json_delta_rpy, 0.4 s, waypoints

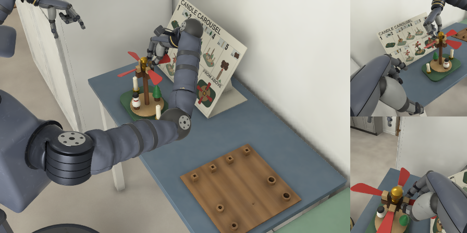R 608 -101 973, -34 25 -91, 53 85 4, 2, tips 15 34 124, 16 57 125, 7 45 63, -10 42 56, -22 41 51. L 562 215 1031, -15 -41 -90, -74 66 -17, 59, tips 15 3 125, 15 -97 125, 6 -44 74, -10 -40 66, -22 -39 60. Base. Camera -324 -739 1838, 61 36 -71, 50 -87 -1

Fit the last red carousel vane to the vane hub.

{"right": {"position": {"x": -0.9, "y": 0.4, "z": -1.8}, "rotation": {"roll": 0.0, "pitch": 0.0, "yaw": -0.5}, "grip": 0.00, "thumb": {"thumb_x": 1.3, "thumb_y": 9.8, "thumb_z": -2.9}, "index": {"index_x": 2.3, "index_y": -11.0, "index_z": -3.0}, "ring": {"ring_x": -0.1, "ring_y": 0.2, "ring_z": -0.3}, "little": {"little_x": 0.4, "little_y": 0.0, "little_z": 0.0}}, "left": {"position": {"x": -0.3, "y": 0.0, "z": 0.6}, "rotation": {"roll": 0.3, "pitch": 0.2, "yaw": 0.0}, "thumb": {"thumb_x": 0.1, "thumb_y": 0.0, "thumb_z": 0.0}, "middle": {"middle_x": 0.0, "middle_y": -0.2, "middle_z": -0.4}, "ring": {"ring_x": 0.0, "ring_y": -0.9, "ring_z": -0.6}, "little": {"little_x": 0.2, "little_y": 0.0, "little_z": 0.1}}, "base": {"forward": 0.2, "left": -0.2, "turn_left": 0.1}}
